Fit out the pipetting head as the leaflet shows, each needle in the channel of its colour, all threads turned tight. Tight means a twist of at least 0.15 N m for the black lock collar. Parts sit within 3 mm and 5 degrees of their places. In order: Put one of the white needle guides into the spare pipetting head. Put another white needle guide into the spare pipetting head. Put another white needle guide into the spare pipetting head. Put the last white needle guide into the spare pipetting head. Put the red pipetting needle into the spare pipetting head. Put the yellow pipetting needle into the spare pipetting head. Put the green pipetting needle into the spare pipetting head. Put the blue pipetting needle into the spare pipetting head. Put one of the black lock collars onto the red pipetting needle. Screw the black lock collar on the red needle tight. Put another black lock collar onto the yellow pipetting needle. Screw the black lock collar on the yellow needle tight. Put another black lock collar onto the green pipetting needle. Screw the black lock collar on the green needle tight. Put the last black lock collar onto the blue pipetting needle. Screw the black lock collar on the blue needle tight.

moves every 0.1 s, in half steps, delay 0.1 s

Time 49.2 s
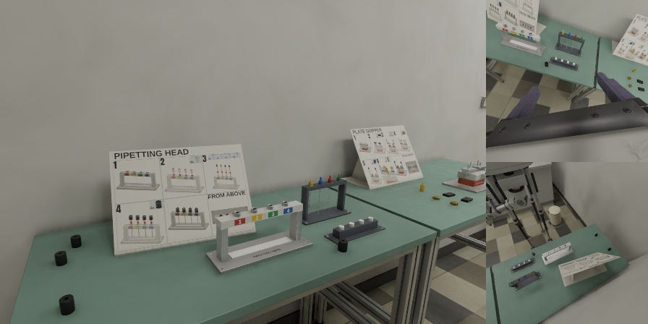C514 R633520405457563565560466573110e682569353

hold
B501502500
B505507500
B510514500
B516521499
B520527499
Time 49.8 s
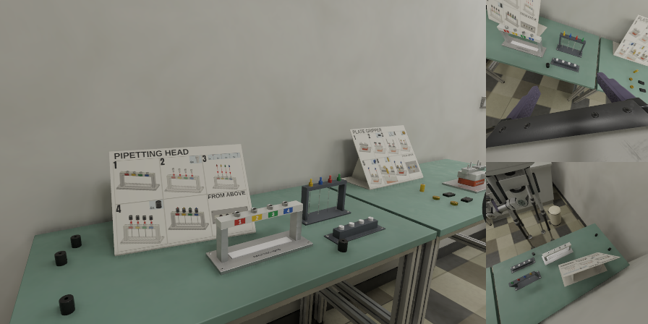C514 R630520405457563565560466573110e679569353

B524533499
B527537499
B529540499
B531542499
B531543499
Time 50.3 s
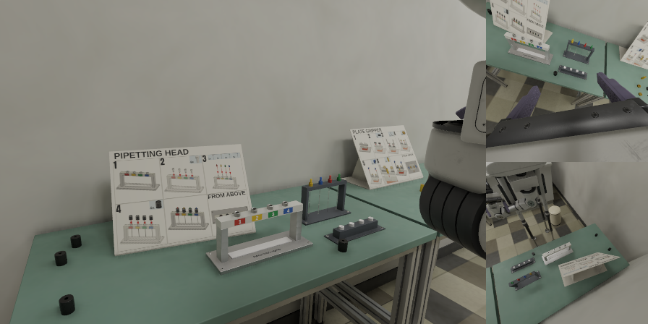C514 R606520406457563565560466573110e658569354

B531543499
B530541499
B528538499
B525534499
B521529500
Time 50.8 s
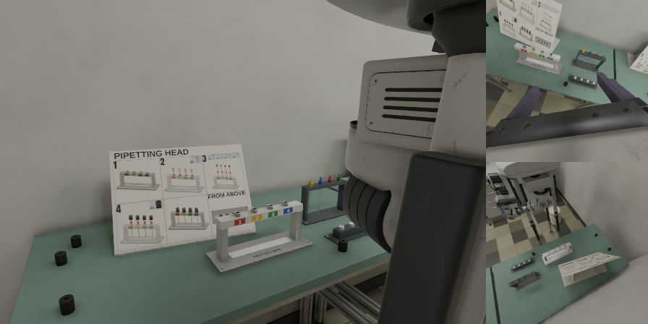C514 R581520408457563565560466572110e632569356

B516523500
B511516500
B507509500
hold
hold
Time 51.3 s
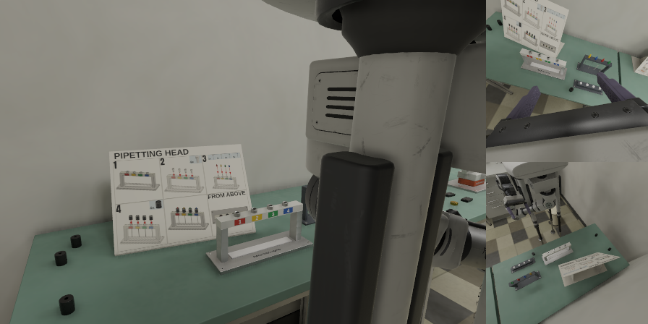C514 R570520408457563565560466572110e619569357

hold
hold
hold
hold
hold
R501496504506492488500
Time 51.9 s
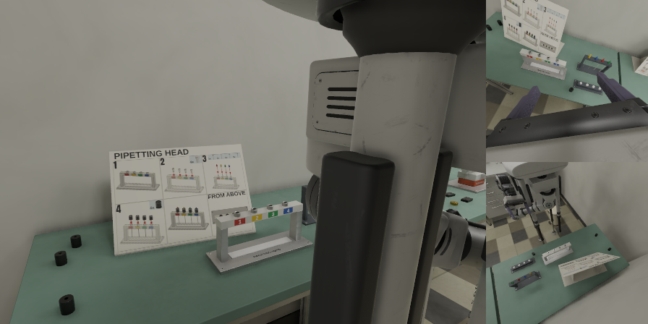C514 R570520409457563565560466572110e619569357

R500494510511480475500e505482505
R500500518516468462500e506480501
R501510522520460452500e504488501
R501518524521454446500e503492503
R501522524522452444460e501496504
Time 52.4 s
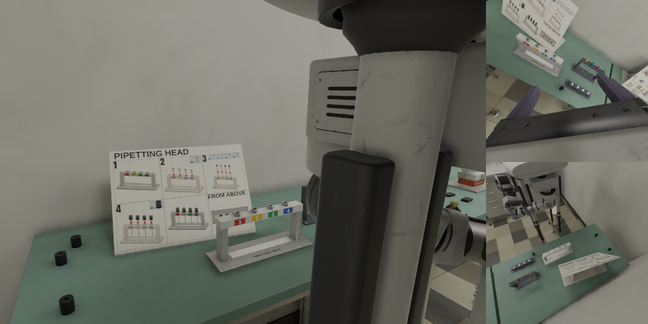C514 R570520411459566564540450577110e620566358

R501524524521452446460e500498500
R501526524521450446460e498500502
R501526524519450447500e502498498
R501528524519448447460e502498498
R503528524517448447460e503494493
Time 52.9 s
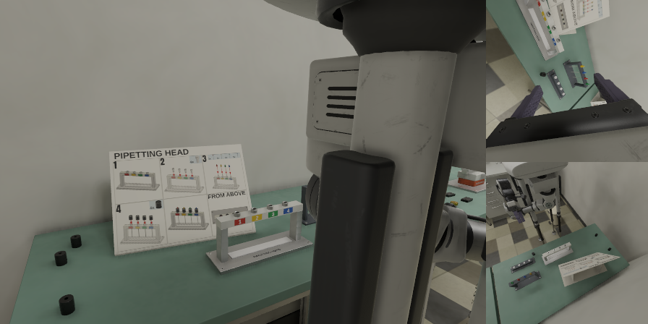C514 R570527418467573560471431567092e620565358

R503528524515446447460e499502506
R501528524515446447470e499498504
R501530524513444450500e500498500
R501530524513444450500e503494495
R503532524511444450500e502496500
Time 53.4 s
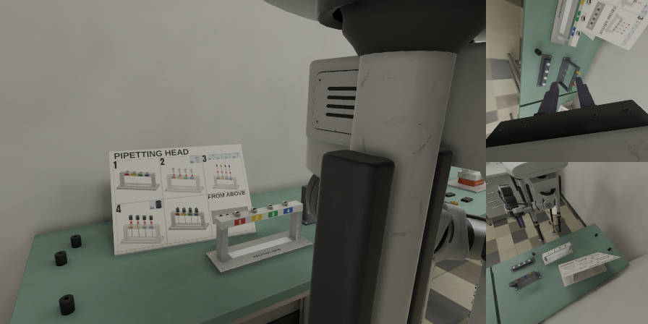C514 R571534424474578556419451531033e620565358

R501532524511442450500e502494498
R501530524509440451500e500494502
R501532524508440453500e502492500
R501534524506440454500e501496504
R503534524506440454500e502490502
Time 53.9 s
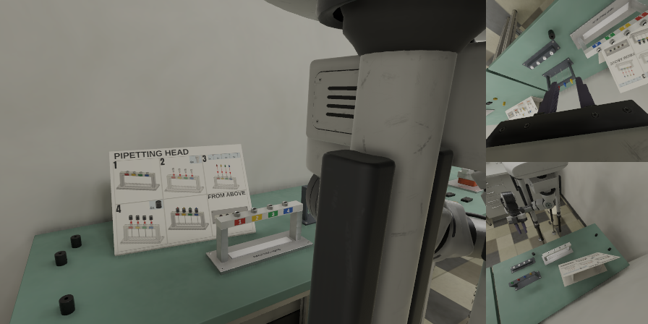C514 R571542430480583552403490479033e620564358

R501532524506438454500e502490502
R501534524504438456500e504490499
R501534524503438456500e504486501
R503536524503438456500e504488499
R503534524501436459500e505480497
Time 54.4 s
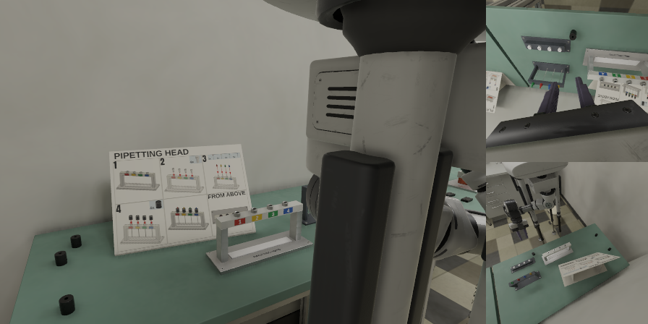C514 R572551437488588546431526433033e621561359

R501536524499436459500e506480499
R501538522499434459500e505480503
R501538524497434460500e505476505
R503538524496434462500e508464498
R501538524496434462500e506460501
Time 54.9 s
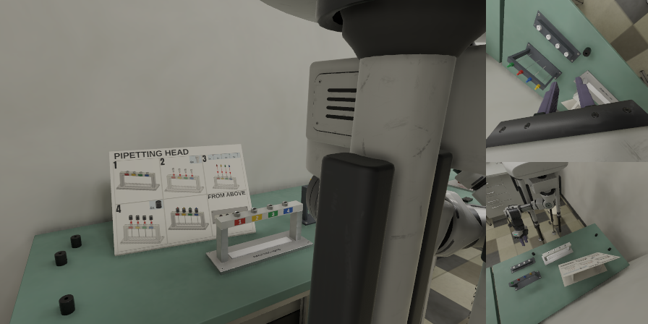C514 R572561443495591541491540409033e622556359

R501540522494434464500e505462505
R501542524494432464500e502472510
R503542524492432465500e500482516
R501544524491432467500e497486521
R501550524491432467500
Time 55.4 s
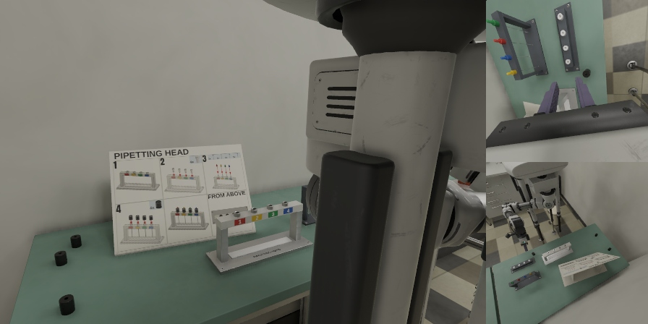C514 R573571449502594535555528421033e623548361

R501554524489432470500
R501558522490436472500
R502554516491452477500
R500546510495470485500
R501528504497486495500
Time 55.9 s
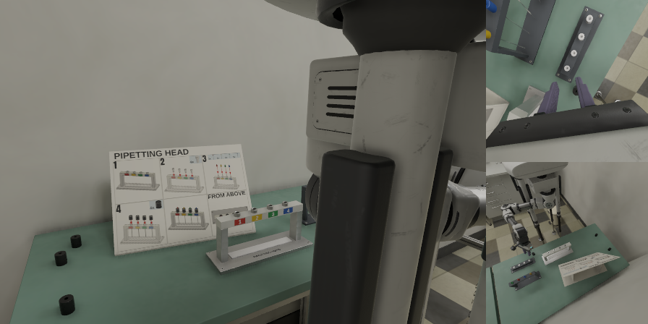C514 R573585455509595529592503462033e622547367

R500510502500494498500
R500500500
hold
hold
R501502506
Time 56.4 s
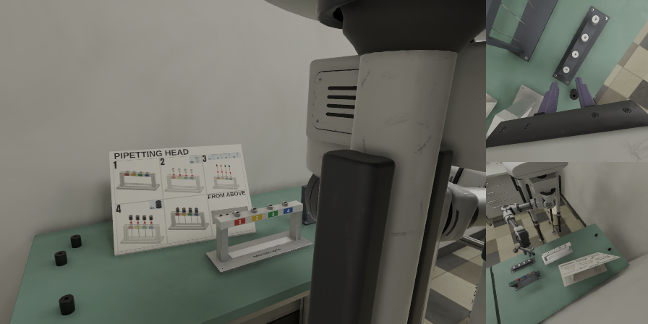C514 R573589455510595529595500468033e621548367

R503506514
R505528521
R508550527e496518509
R510564524e495526505
R507562521502502500500e495528503
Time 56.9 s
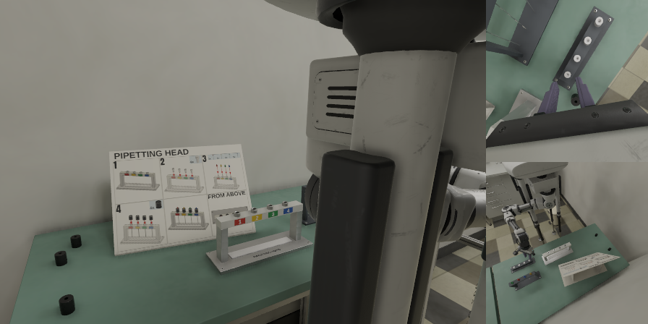C514 R574594459510595529595500468033e621550369

R503552512
R501538506
R500520502
hold
hold
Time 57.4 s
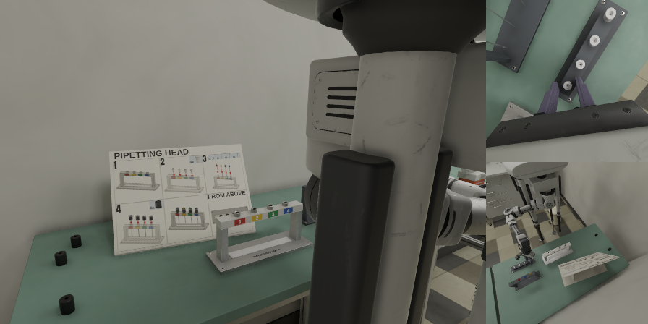C514 R575606462510595529595500468033e619555370

hold
hold
R502500500500500500475
hold
hold
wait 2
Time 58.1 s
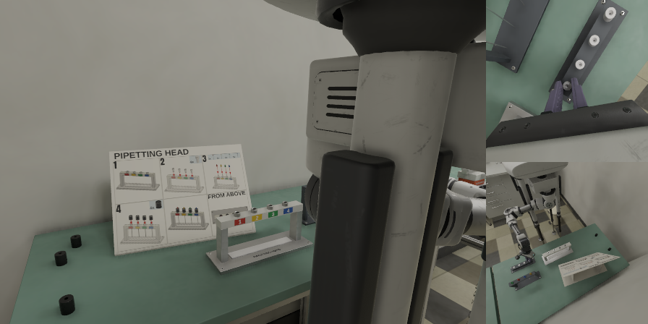C514 R575606462510595529595500468018e620555369

hold
R500496500
R500474498
R500448498
R496422499500498500500
R489412496500496502500
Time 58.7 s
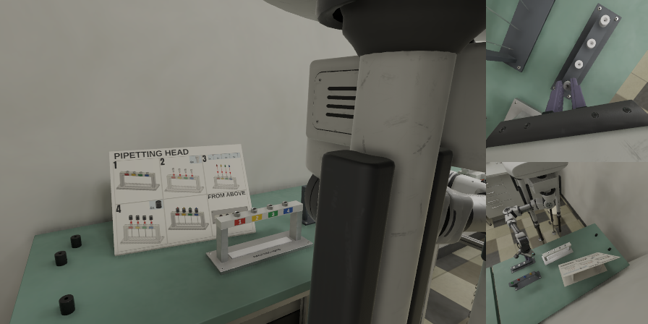C514 R575599462510595529595500468015e620553370

R464412484500490500500
R436422469500482500500e496456519
R411434460500476500500e497460521
R402444456498472500500
R398454455498472500500
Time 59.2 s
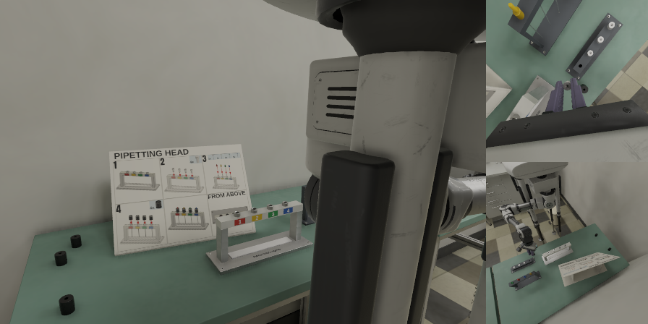C514 R561579455506595531598500481015e620543373

R395458454498470500500
R393464452500470500500e480476548
R393468450500470500500
R391472451500470502500
R391478451498470502500e457474565
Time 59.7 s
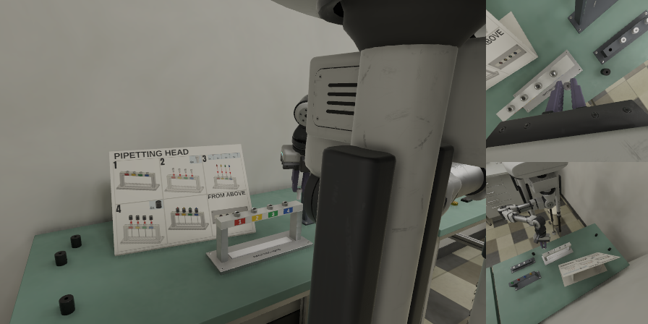C514 R534569443498595531600500507015e615536385

R391480451498470500500e454468568
R391482451500468500500e442472572
R390488449500468500500e437476574
R395496454500470502500e430484571
R418510463498478502500e444492553
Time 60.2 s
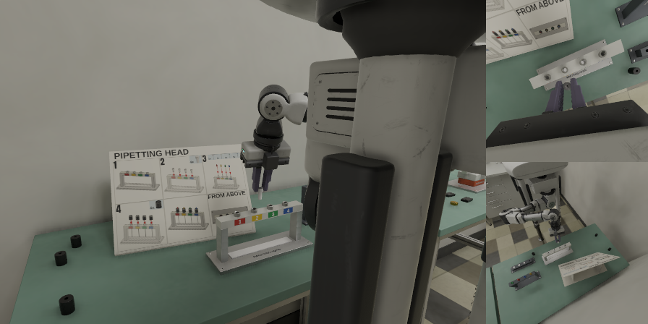C514 R506564430490595529594500534015e602529403

R445518475498486502500
R475516487500492500500
hold
hold
hold
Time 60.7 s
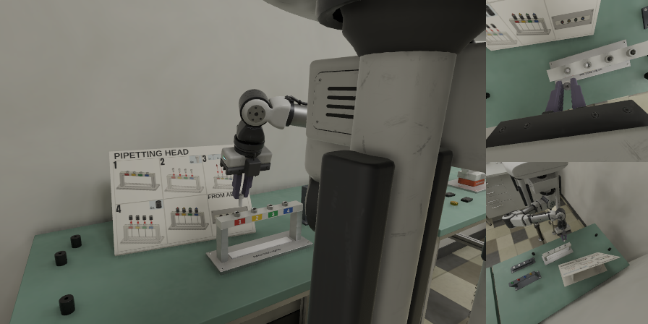C514 R496567426487595528590500543015e593528411

hold
R497494507
R495490513
R491504525
R488526529
R491538525
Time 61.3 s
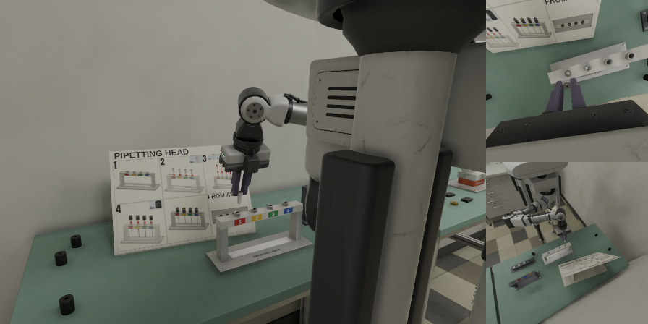C514 R495566428487595528591500543015e592528412

R495534515
R497520507
hold
hold
hold
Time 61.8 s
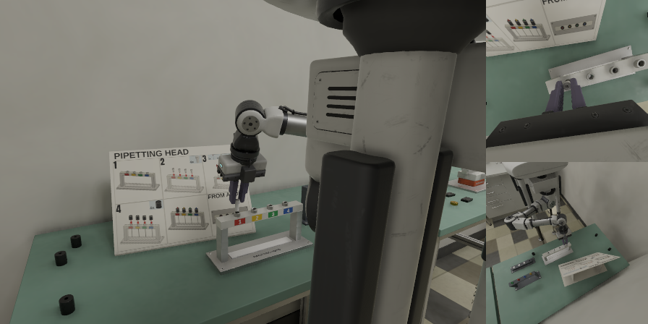C514 R494573432487595528591500543015e591532413

R500502500
R500506500
R500510500
R500512500
R500512500
R500514500
